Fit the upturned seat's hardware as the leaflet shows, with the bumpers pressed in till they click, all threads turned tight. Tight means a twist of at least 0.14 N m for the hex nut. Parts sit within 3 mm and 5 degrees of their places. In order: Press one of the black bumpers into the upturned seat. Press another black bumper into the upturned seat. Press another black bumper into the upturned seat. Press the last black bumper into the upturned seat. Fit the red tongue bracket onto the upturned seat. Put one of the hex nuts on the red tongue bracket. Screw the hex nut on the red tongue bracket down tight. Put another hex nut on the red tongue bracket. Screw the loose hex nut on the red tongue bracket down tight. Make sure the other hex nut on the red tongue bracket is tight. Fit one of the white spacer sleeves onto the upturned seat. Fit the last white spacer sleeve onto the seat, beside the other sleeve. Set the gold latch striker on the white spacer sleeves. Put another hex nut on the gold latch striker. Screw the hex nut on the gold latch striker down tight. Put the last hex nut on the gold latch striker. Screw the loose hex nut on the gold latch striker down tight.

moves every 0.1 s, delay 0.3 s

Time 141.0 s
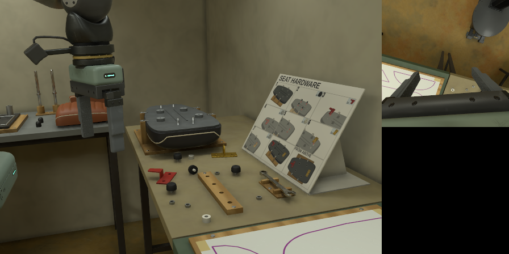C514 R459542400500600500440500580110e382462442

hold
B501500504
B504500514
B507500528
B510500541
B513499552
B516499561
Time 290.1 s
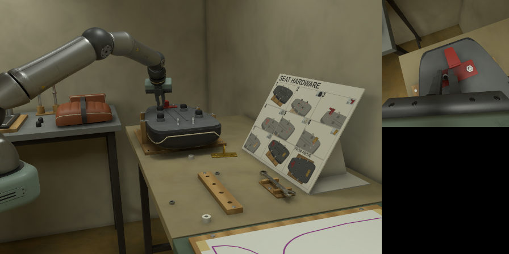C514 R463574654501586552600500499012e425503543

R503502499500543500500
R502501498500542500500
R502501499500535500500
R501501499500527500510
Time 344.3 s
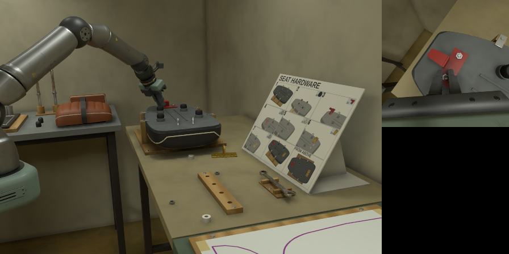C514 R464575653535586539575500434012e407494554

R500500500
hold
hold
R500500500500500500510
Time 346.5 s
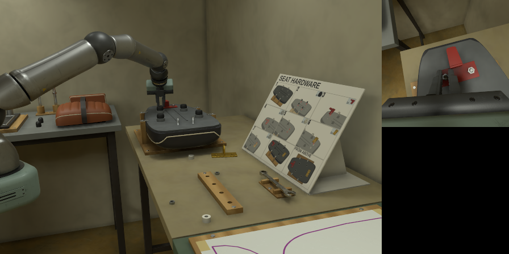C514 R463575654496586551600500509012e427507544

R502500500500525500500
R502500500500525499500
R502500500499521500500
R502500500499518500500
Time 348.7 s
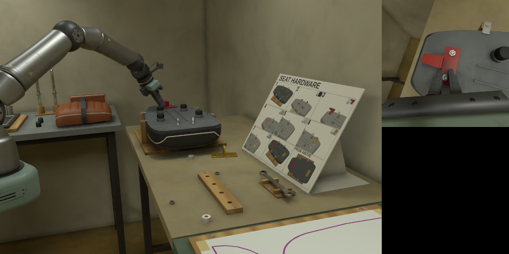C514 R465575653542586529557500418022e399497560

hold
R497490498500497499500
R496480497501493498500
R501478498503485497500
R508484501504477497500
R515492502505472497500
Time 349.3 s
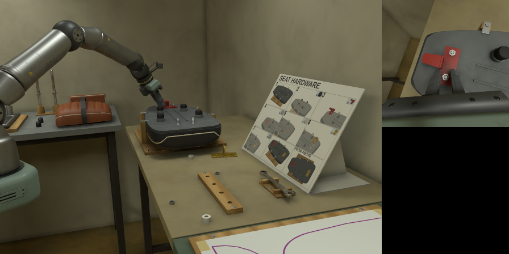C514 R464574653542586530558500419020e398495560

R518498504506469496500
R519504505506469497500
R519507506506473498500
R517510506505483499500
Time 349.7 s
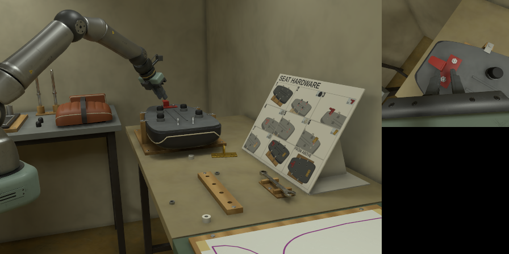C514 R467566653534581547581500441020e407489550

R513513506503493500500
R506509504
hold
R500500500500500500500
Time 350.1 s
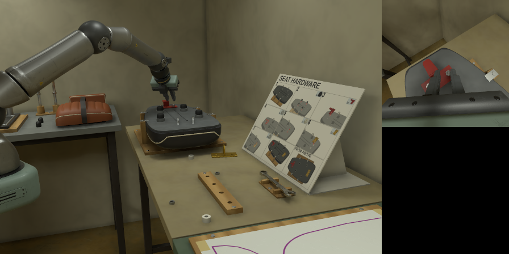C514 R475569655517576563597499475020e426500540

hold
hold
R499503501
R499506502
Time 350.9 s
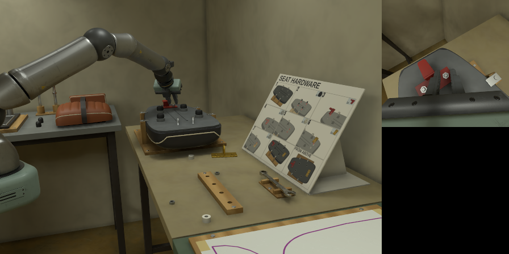C514 R477573656515576564597500477020e428504541

R500502501
R500500501500500500480
R500500500
hold
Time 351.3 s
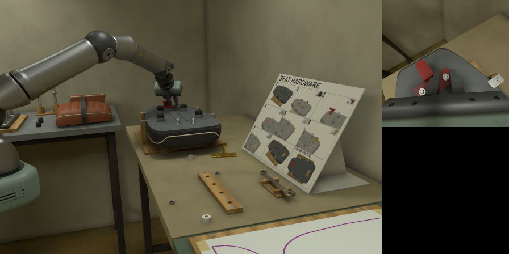C514 R477575657515575564597500477020e428506542

hold
hold
R500500500500506500500
R500501499500512500500
R500501499499515500500
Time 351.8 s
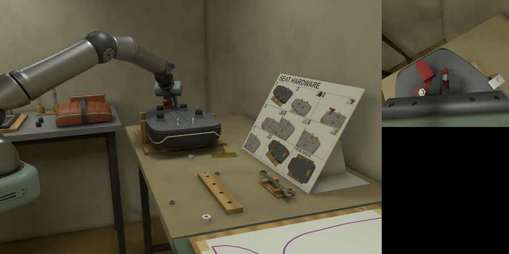C514 R477575657515575564597500477012e428506543

R500501499499518500500
R500501499500519500500
R500501499500519501500
R500501499500517501500
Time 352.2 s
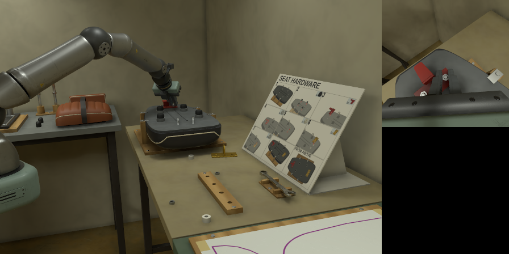C514 R477575657524575561593500464012e423502546

R500500500500515500500
R500500500500510500500
hold
hold
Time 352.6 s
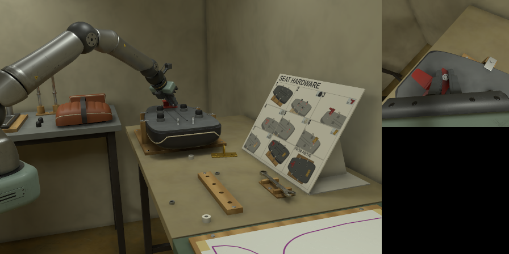C514 R478575657539575553581500441013e411498553

R500500500500501500510
R500500500500501500505
hold
hold
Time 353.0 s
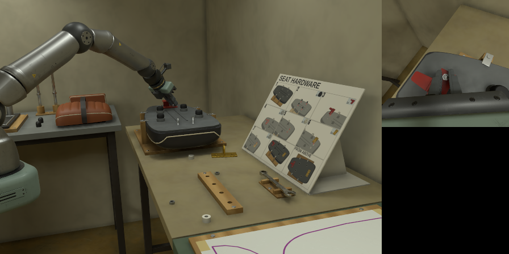C514 R478575657543575550576500435013e407498556

hold
hold
hold
R497495496
R494488491
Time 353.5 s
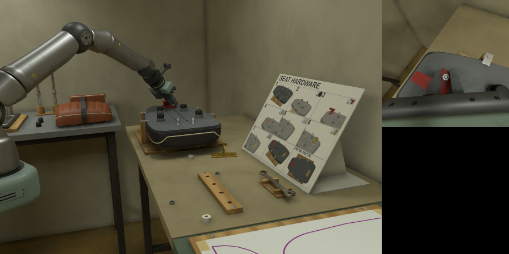C514 R478575657544575549575500434018e407498556

R490479482500501501500
R488476472499503501503
R490477458499505500500
R495482446499506501504
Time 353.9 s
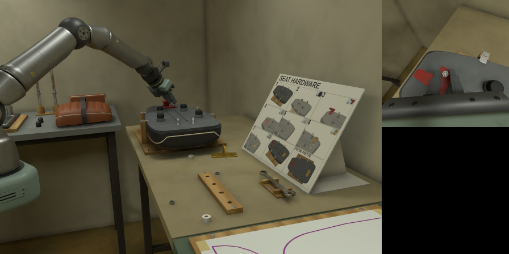C514 R476571654544575549575500434018e405495555

R500488440499507501500
R503493438498508501505
R504496439498509502500
R506498438498509502503
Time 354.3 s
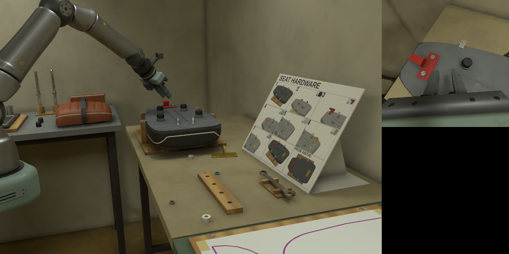C514 R472562634547576545570500428025e397478545

R507500437498510502500
R508501438499510501500
R509502438499511501500
R509503438498511502500
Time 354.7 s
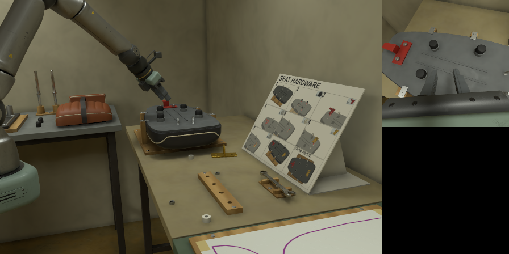C514 R472560606550578537559500419033e391465532

R509504439498511502500
R510505438499511502500
R510506439499511502500
R510506439499512502500
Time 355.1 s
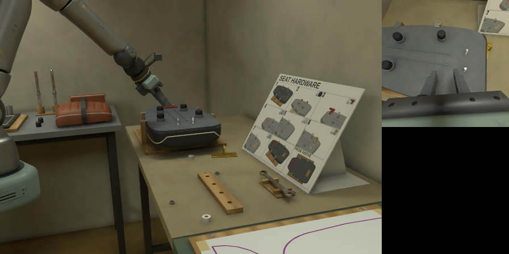C514 R475561579554580527545500411033e386459522

R510507439499512502500
R511507439499512502500
R511508439499512502500
R511508440499511502500
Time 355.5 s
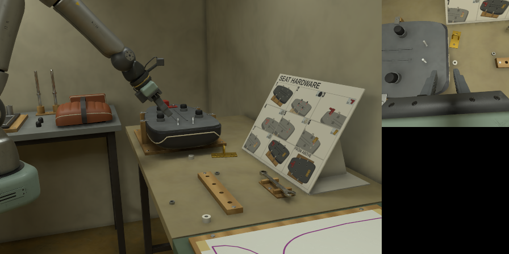C514 R478564551555581517529501404033e385455514

R511508440499511503500
R512509440499511503500
R512511440499511502500
R512511440500511502500
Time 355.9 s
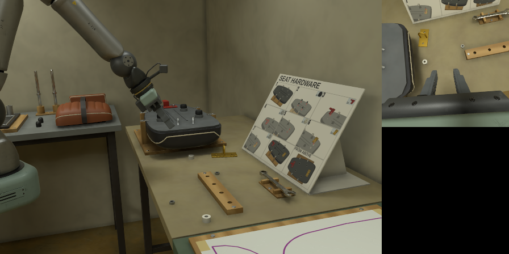C514 R482567523555583507512500401033e387454507

R512511441500510502500
R513512440500510501500
R513513441500510501500
R513514441500509502500
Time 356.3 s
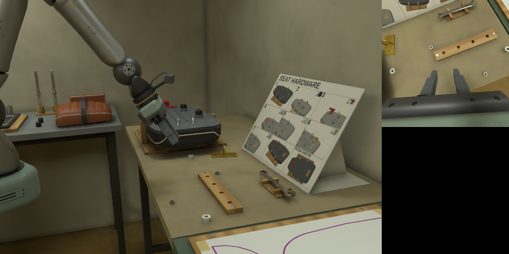C514 R486572497552585497495500400033e394455498

R514516442500508502500
R515517443500507501500
R516518446500507501500
R516520451500506501500
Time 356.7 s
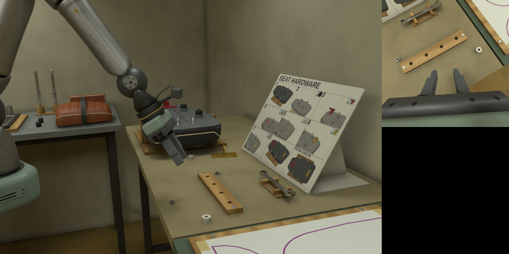C514 R491578470549587490481500402033e403458486

R515521463500504500500
R512519476
R508513489500501500500
R505507496
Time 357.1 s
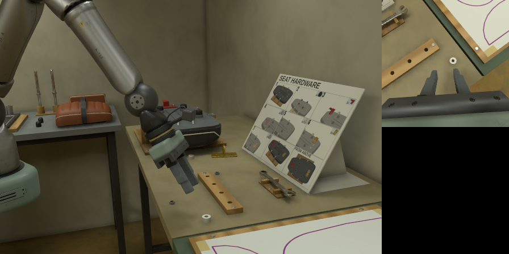C514 R497587447546588486472500404033e413465472

R502503499
hold
hold
hold
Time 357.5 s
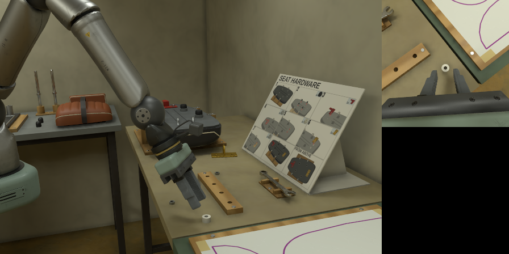C514 R500592442546588486470500405033e419470467

R504507500
R508515499
R510518498
R509516497
R506512498
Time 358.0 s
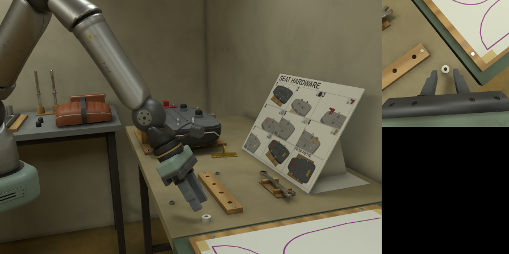C514 R502594442546588485470500405033e420471467

R503507499
R501502500
hold
R500500500500500500467
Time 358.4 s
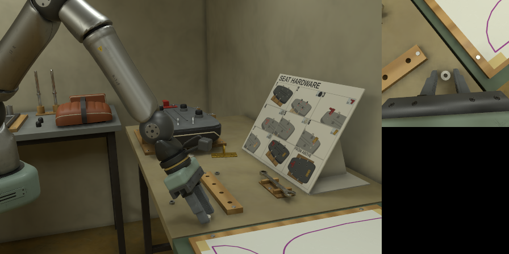C514 R505600441546588486470500405033e426476465

R500500500
hold
hold
hold
hold
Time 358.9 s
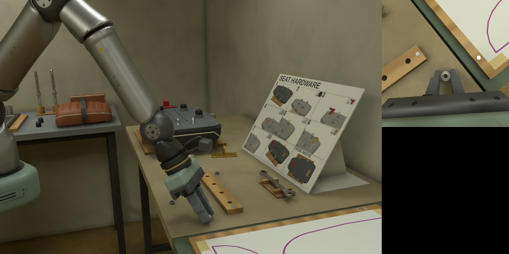C514 R505601441546588485470500405019e426477465

R498492502
R496484506500499500500
R494475518500497500500
R494471531500495500500
R494470544500494500500
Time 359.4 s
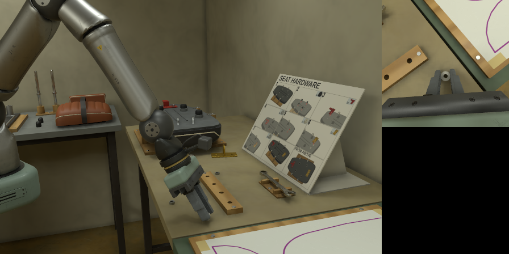C514 R505598442546588486470500405018e425476466

R494472551500492500500e479481522
R495474555500490500500e480483519
R495476557500489500500e482486518
R495479558500488501500
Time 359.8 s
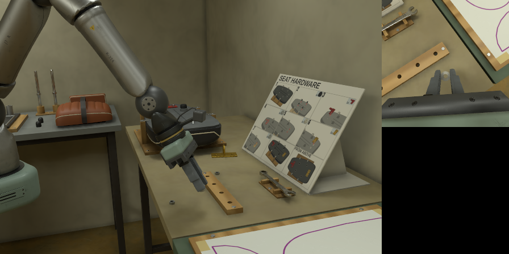C514 R503586457548587489478500402018e417467473

R496480558500488501500
R497481558500487500500
R496483559500487500500
R496484560501487500500
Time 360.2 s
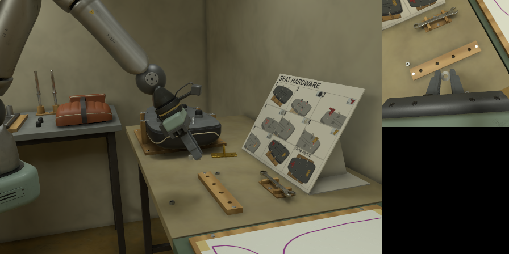C514 R501575483548588497495500400018e409461482

R496484560501487500500
R497485559500486500500
R496487560500486500500
R496489561500487500500
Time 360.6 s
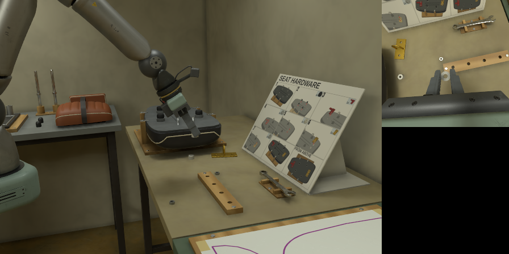C514 R500568509548588507515500401018e405459488

R497490561500488500500
R497491560500489500500
R496493561501489500500
R496497561501490500500
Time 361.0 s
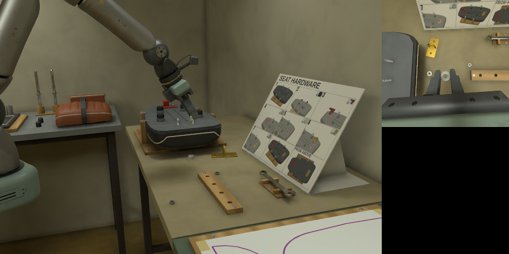C514 R500562537545588517535499406018e405459494

R497502558500492500500
R498508548500494500500
R498514535500495500500
R499514519
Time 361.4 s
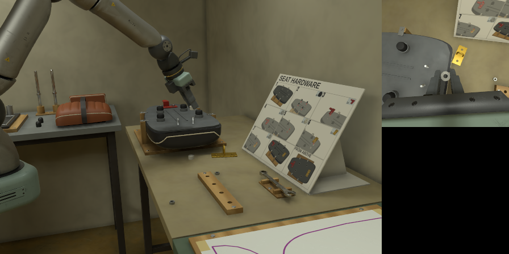C514 R499560564542588524550500413018e410463502

R500511507
R500506501
hold
hold
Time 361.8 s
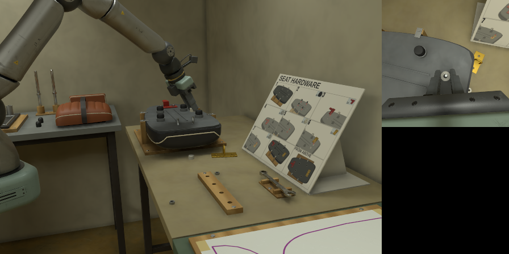C514 R499565577540588526555500416018e415469511

hold
R500501499
R500503499
R501504500501500499500
R501505500
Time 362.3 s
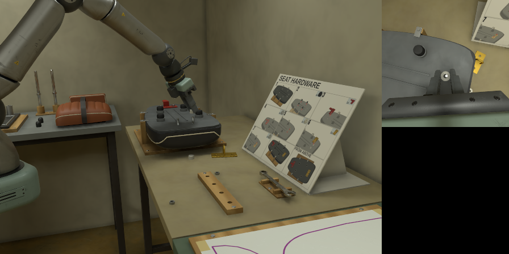C514 R499566577540588526555500416018e415469511

R500505500
R500505500
R500505500
R500505500
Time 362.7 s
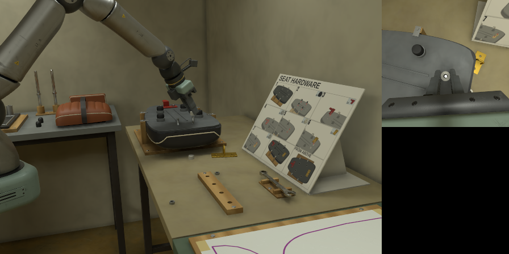C514 R499568577541587527555500416018e416470512

R500505500
R500506500
R500506500
R500504500
